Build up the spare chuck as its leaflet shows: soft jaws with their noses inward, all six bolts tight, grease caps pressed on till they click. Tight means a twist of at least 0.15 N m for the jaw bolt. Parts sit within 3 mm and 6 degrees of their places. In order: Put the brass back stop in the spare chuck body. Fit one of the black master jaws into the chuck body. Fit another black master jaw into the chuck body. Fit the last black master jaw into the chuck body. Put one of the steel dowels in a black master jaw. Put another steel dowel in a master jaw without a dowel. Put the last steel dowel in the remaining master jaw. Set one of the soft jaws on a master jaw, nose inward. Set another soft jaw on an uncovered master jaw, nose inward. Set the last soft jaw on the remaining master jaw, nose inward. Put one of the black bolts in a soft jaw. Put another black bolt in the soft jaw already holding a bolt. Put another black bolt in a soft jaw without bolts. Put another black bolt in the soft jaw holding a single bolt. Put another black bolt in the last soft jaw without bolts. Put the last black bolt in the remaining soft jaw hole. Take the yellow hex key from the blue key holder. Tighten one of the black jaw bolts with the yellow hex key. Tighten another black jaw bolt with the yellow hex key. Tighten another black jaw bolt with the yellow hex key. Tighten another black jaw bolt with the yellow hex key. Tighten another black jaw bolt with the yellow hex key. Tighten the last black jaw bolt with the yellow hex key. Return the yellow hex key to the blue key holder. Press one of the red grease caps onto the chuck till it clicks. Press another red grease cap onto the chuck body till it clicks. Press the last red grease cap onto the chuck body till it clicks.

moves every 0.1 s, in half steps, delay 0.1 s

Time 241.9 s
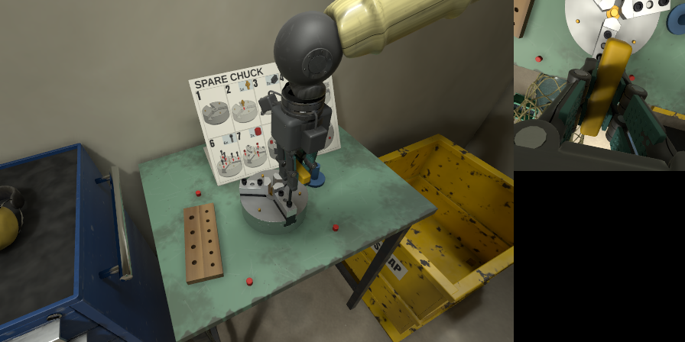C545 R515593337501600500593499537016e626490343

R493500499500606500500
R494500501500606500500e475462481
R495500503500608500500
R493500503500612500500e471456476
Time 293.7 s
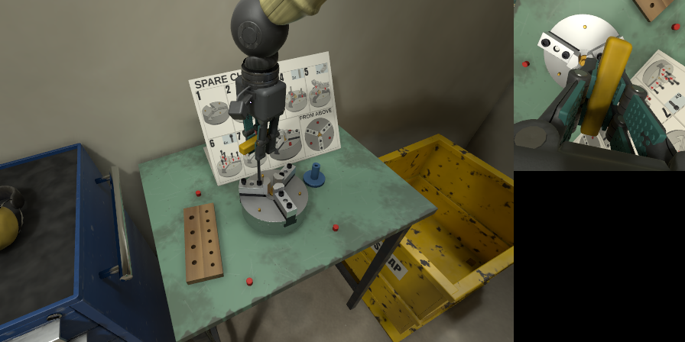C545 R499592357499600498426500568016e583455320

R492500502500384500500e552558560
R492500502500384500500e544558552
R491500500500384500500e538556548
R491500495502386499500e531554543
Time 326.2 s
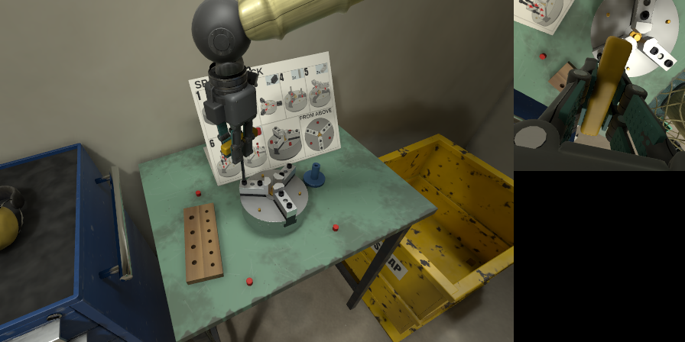C545 R487592354502600502576500435016e600496352

R507498497500394500500e524534513
R508500498501396497500e519532513
R507500501502396499500e518530511
R505500502500398500500
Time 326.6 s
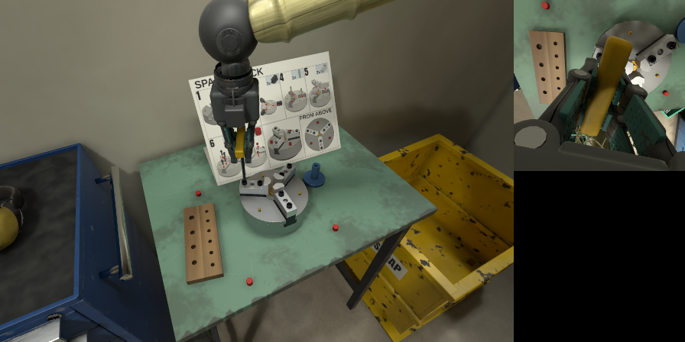C545 R489592354500600502600499509016e605503355

R505498502500414500500e514524507
R504500500502454499500
hold
hold
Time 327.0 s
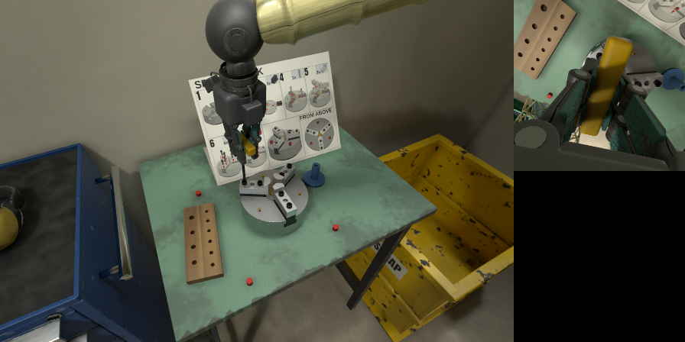C545 R490592355499600502583500556016e608508356

hold
hold
R499502498
R499504498
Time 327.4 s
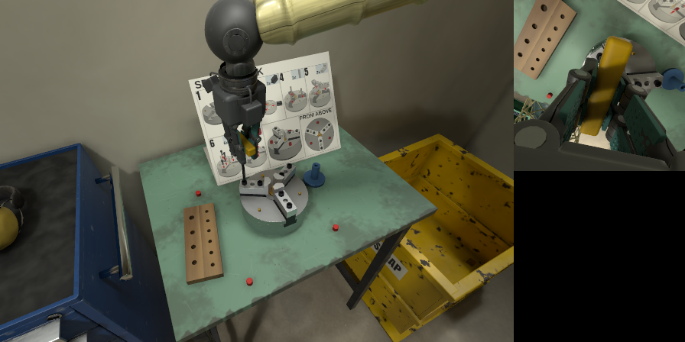C545 R490592354499600502583500555016e608508356

R499508498
R499510498500506500500
R496508497498542501500
R494504496498580501500e485484496
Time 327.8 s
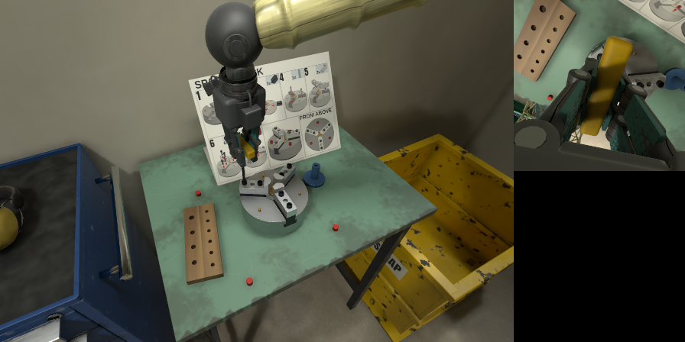C545 R489594354499600502586500550016e607508357

R491500495498598501500
R492500497498600501500e481476491
R491500500498602501500
R491500500498604501500e478474490
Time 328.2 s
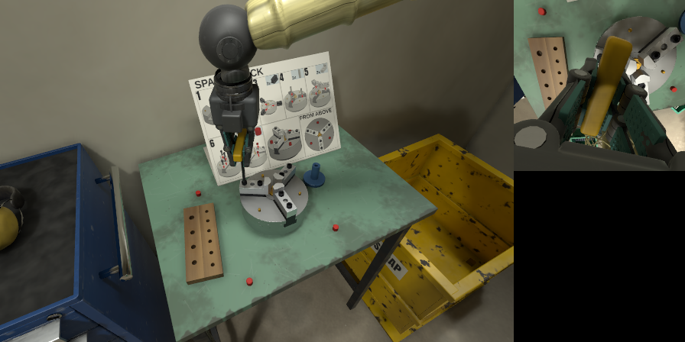C545 R488594354501600503598500480016e604503355

R492500502498604501500e481476491
R493500503498606501500e482474489
R494500505496608502500e481472487
R494500505498610501500e482470486
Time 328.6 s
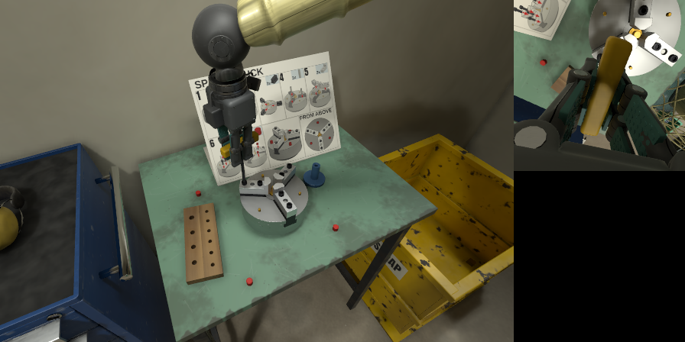C545 R486594355503600501554499416016e599497353

R496500506498610501500e482468484
R499500507499610503500e485466483
R499498507501612502500e486464480
R502498508500612500500
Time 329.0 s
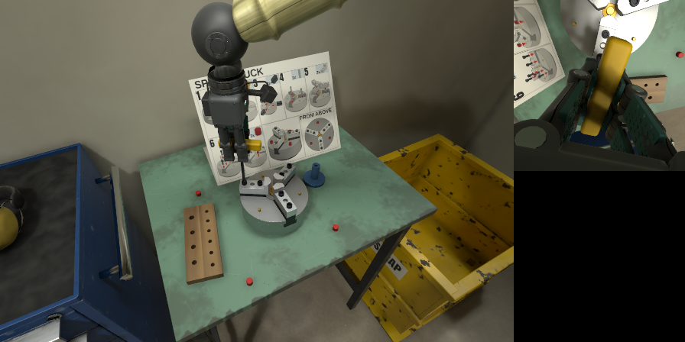C545 R486594357503600499474500403016e595490349

R503498507498610501500e486462475
R505498506498612501500e488460475
R508498503500612500500e486456471
R510498502500612500500
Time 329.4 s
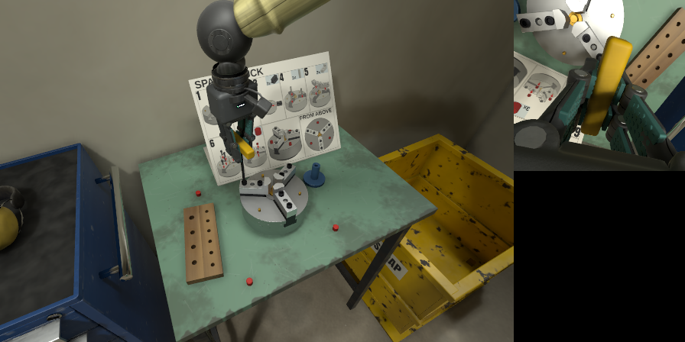C545 R487594358501600497411500455016e592481344

R509498500500610500500e478450462
R510498498499610498500e472450460
R509498496499612498500e467446454
R508498494500612500500e460444448
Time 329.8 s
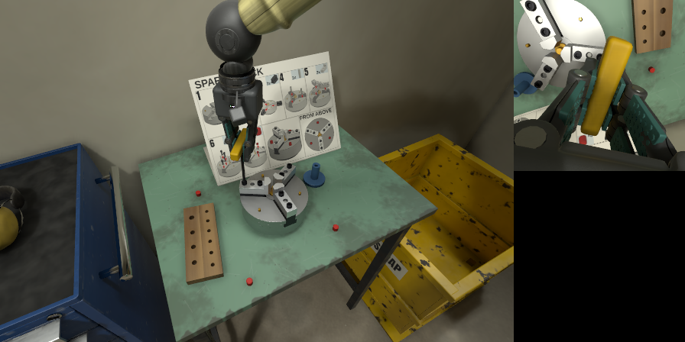C545 R489594359499600497407500536016e588471336

R506498493500590500500e464454455
R504498494499546498500
hold
R502500499497504499500
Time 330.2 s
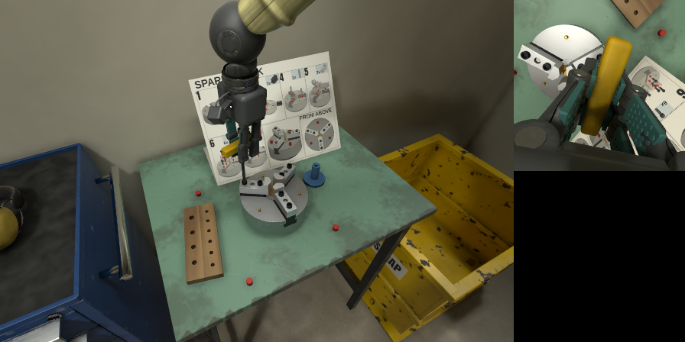C545 R490594358499600499436500577016e581462328

hold
hold
R499490498500488500500
R502478499500476500500
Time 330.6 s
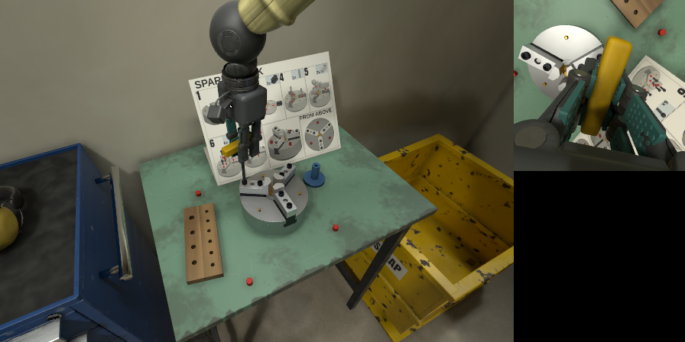C545 R490594358499600499436500577016e581462328

R509468505500466500500
R519468509500458500500e551514514
R534476517502440499500e571526524
R546484523502424499500e582536530
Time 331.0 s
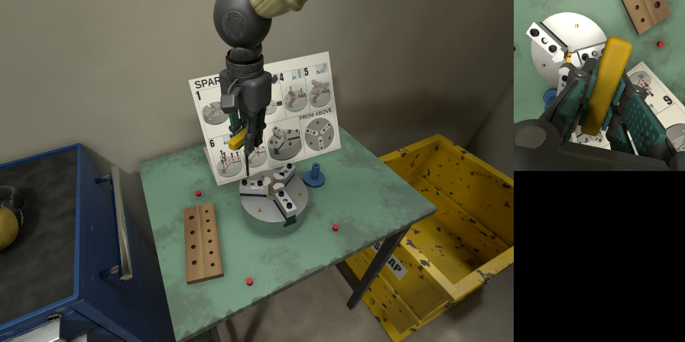C545 R493588359499600498417500556016e589463329

R550490523502416499500e582542530
R544492519504416498500e574544527
R539496517504416498500e566544524
R539496517502414499500e562544520
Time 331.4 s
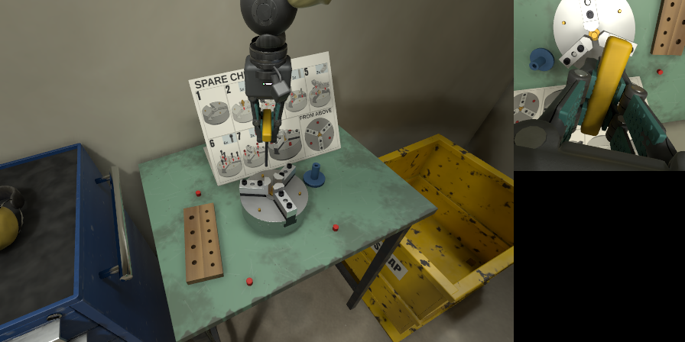C545 R503586364499600499400499496016e606472335

R538496515502414499500e559544519
R536498516504416498500e554544517
R534500517504416498500e551542514
R534500517504414498500e550542512
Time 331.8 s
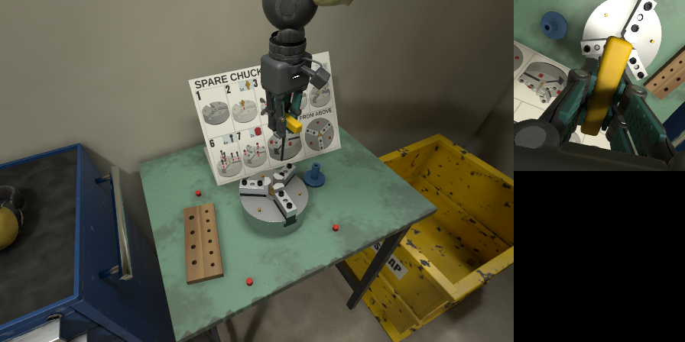C545 R512586368499600500422499437016e619482340

R535498514501414497500e546538509
R535500514501416497500e544538508
R534504515504416498500e543538506
R534504515504414498500e542538505
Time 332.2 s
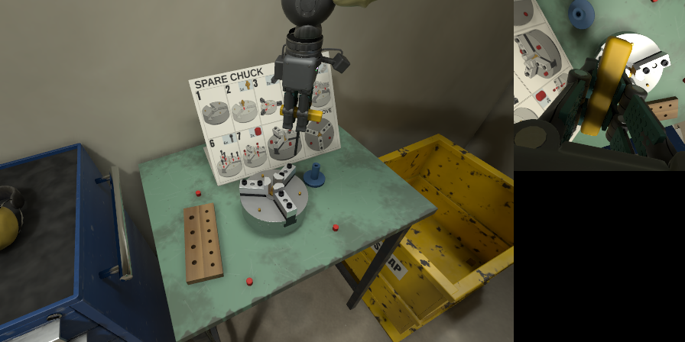C545 R519586371500600500476500403016e630491342

R534506515503414496500e539538504
R535510514501416497500e537538503
R534514515501416497500e536536501
R535518514503414496500e536536501
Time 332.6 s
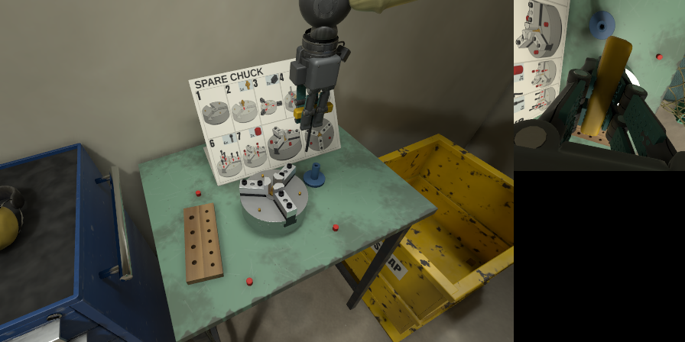C545 R527588375500600500539500408016e639499343

R533524513503414496500e533534500
R530528512503414496500e529536502
R527540511501416497500e524540504
R522550510501418497500e518536505
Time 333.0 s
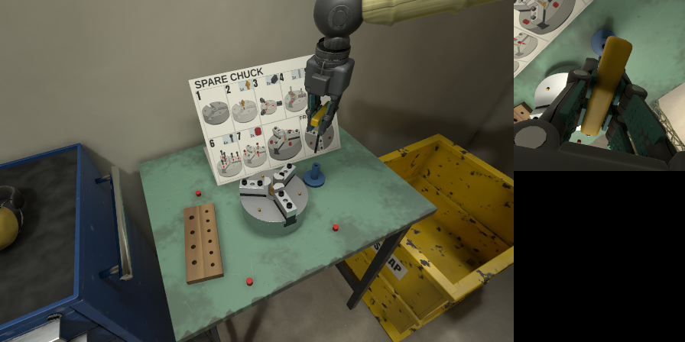C545 R534594378500600501587500450016e646507343

R514550507501434497500e510528507
R505542502502456499500e503522507
R500522500502478499500
R499506498
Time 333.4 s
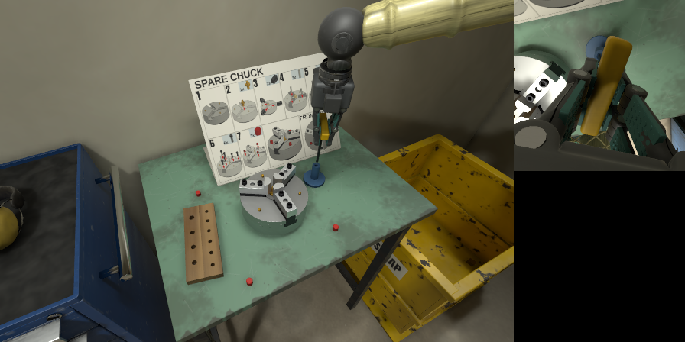C545 R537604379501600501600500491016e648514344

hold
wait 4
R497498499
hold
hold
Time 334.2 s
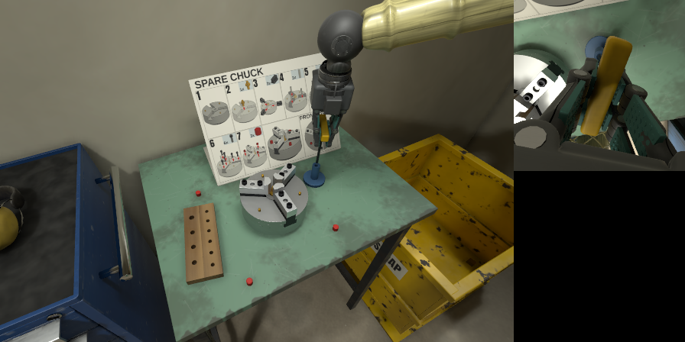C545 R537604379501600502600499492016e648514345

hold
R499502498
R499506498
R499510498
R499510498
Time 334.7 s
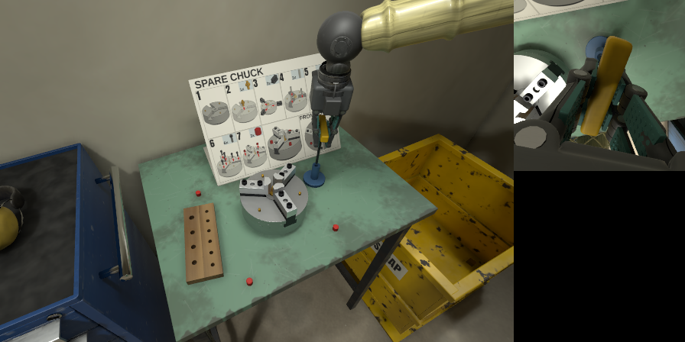C545 R537605379501600502600499492016e647514345

R499510498
R499510498
R499510498
R499506498
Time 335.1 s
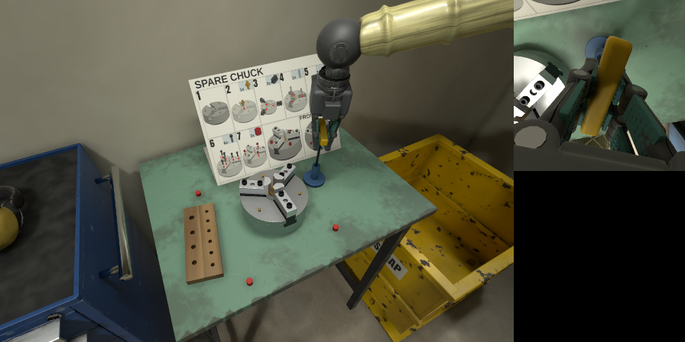C545 R537607379501600502600499492016e647515345

hold
hold
R499514498
R499532498
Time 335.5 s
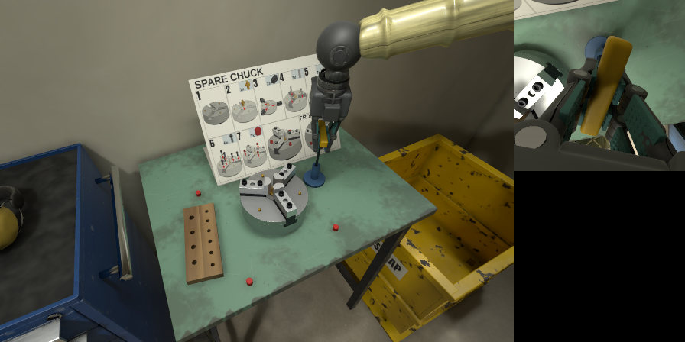C545 R537608379501600502600499492016e647515345

R500540500
R498536501e497518508
R499526498
R499518498
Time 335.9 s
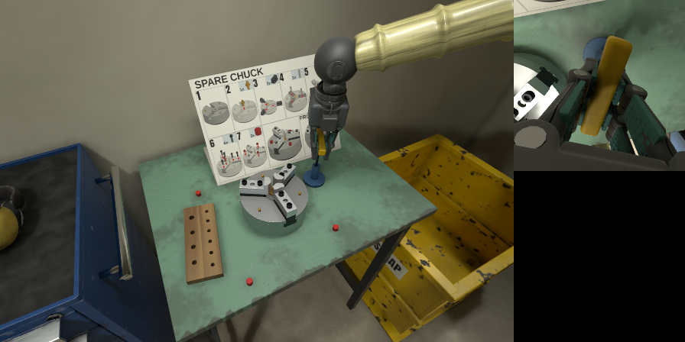C545 R537616379501600502600499492016e646517347

R499508498
hold
hold
hold
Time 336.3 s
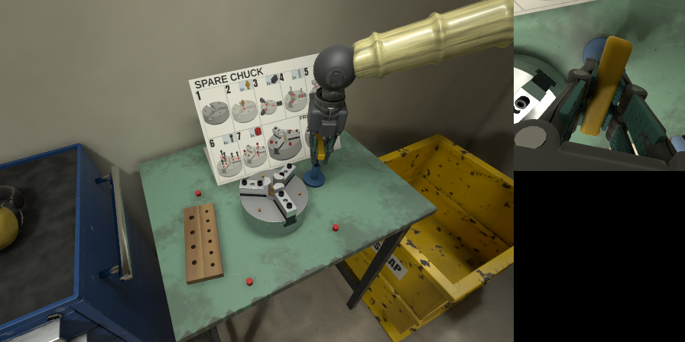C545 R537618379501600502600499492016e645518348

R500498500500500500524
hold
hold
R499500498
R499490498
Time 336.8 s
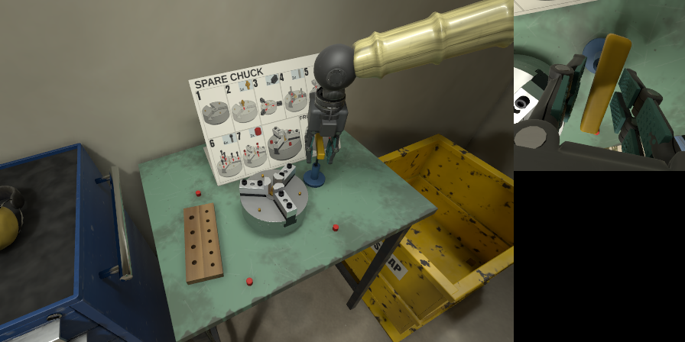C545 R537618379501600502600499492040e645518347

R499470498
R499448494
R500434487
R505438464500498500500e525488482
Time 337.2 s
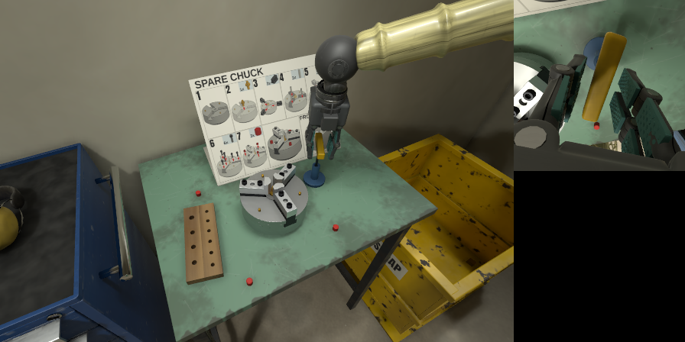C545 R537612378501600502600500492040e647516346

R511456429e535498479
R515480405498498501492
R515502396
R514522398497498499500
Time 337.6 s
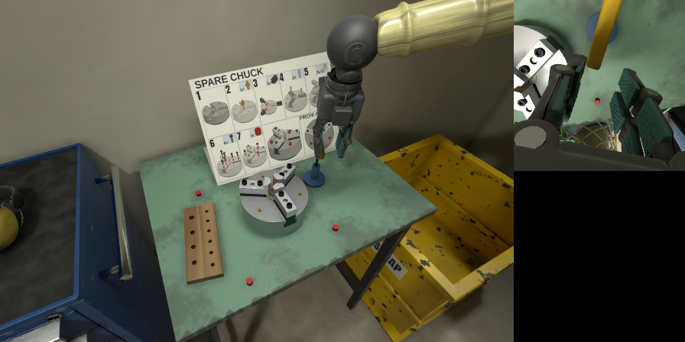C545 R539603365500600502600500493038e654515341

R514538403e515518495
R512558413e508524503
R510576427496498500500e498526510
R508588446e488526517
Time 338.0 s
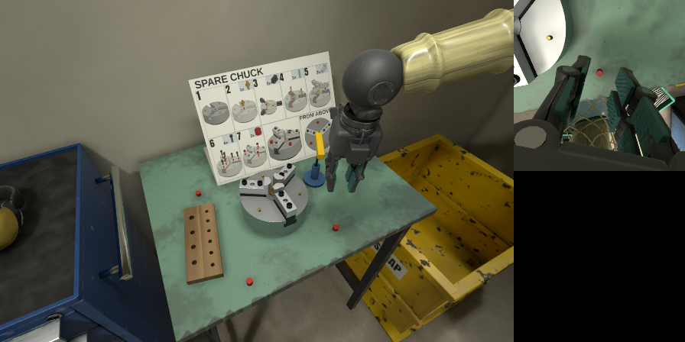C545 R542610345500600502600500494032e657518340

R504596465e480528523
R503590479e473528523
R501572488e482524519
R500546496
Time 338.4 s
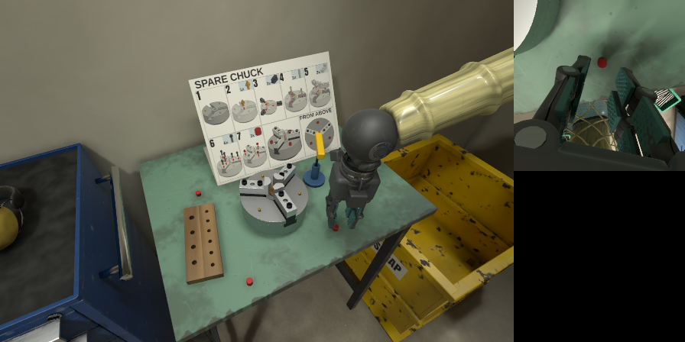C545 R544630336501600500600499495032e653523345

R499520498
R499502498500498500500
hold
R500498500500500500500
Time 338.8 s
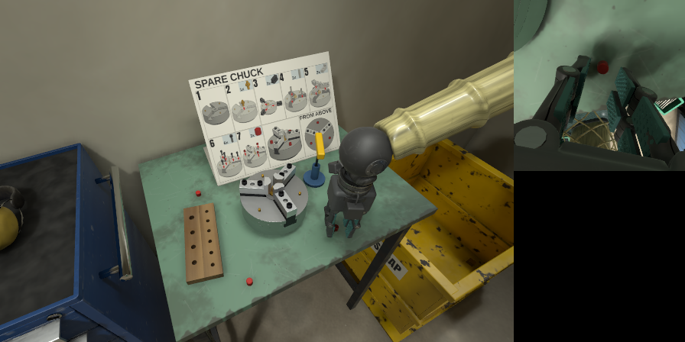C545 R544636335501600500600499495032e651525346

R499508498
R498526496
R498530496
R499520498
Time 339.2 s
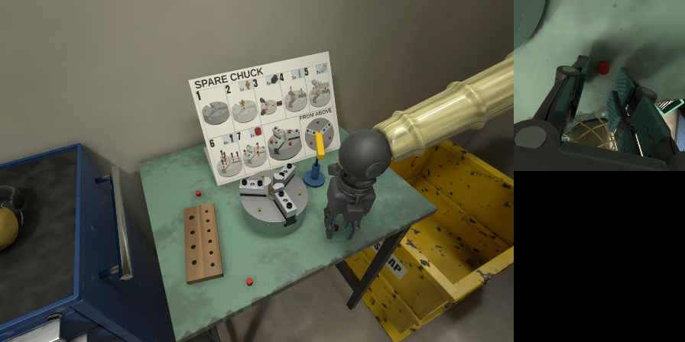C545 R544639335501600500600499495032e650526347

hold
hold
R500500500500500500468
hold
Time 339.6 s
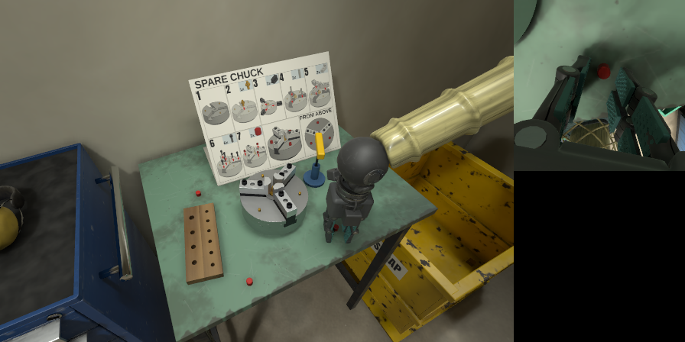C545 R544641335501600500600499495032e649526348

hold
hold
hold
hold
R497478499500498500500e513498494
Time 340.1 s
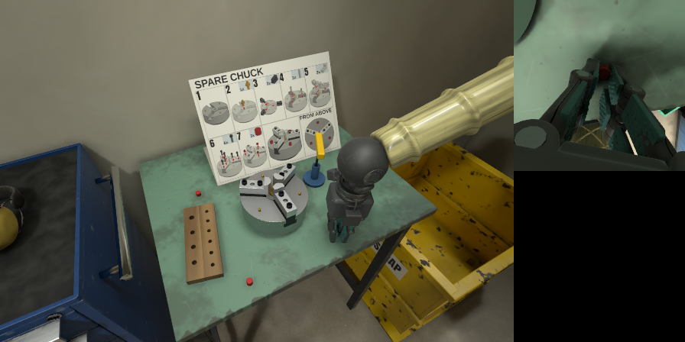C545 R544642335501600499600499495013e649527348

R496454500500496500500
R491428504500492500500
R481414511500486500500
R461418525500482500500e477460498
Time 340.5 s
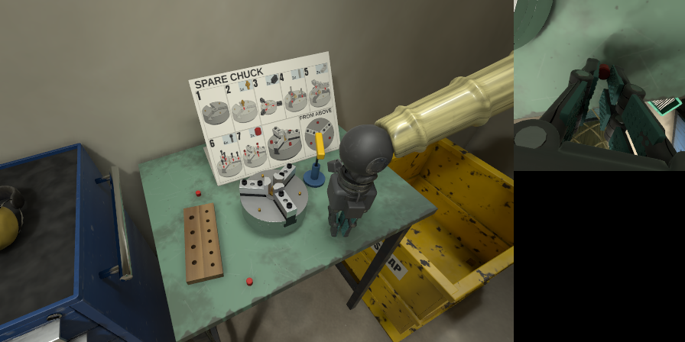C545 R543633335500600500600500499013e652524346

R443436538499482498500e451462514
R428462549499482498500e430466526
R423482552500484500500e423474529
R439502540501490502500e434488524
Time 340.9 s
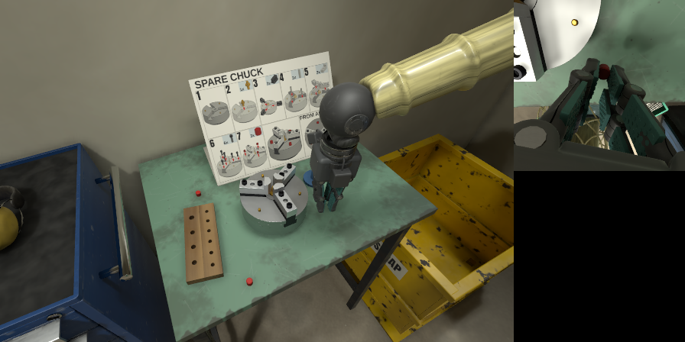C545 R532619343501600499599499512013e643515348

R462514527501494502500e459500517
R484514512
hold
hold
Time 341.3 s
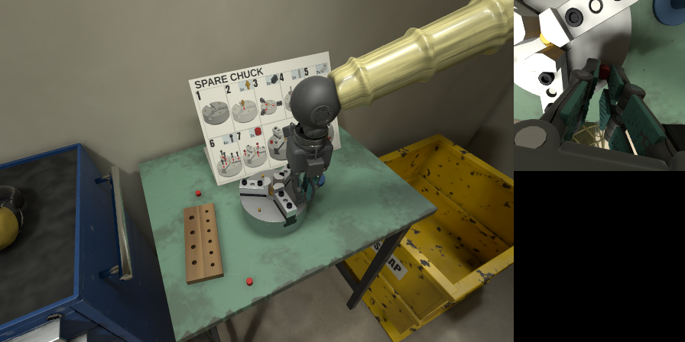C545 R523621350501600499598500517013e633514352

hold
R499504498
R500512500
R500516500
